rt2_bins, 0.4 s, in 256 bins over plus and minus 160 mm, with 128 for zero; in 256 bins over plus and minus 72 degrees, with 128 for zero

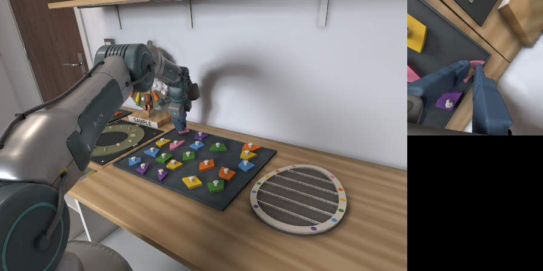R 364 781 39, 5 37 -93, 51 79 34, 12. Base. Camera 226 -283 496, 19 88 -43, 97 -24 -7

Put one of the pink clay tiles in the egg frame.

0 147 76 144 128 129 164 232 128 128 128
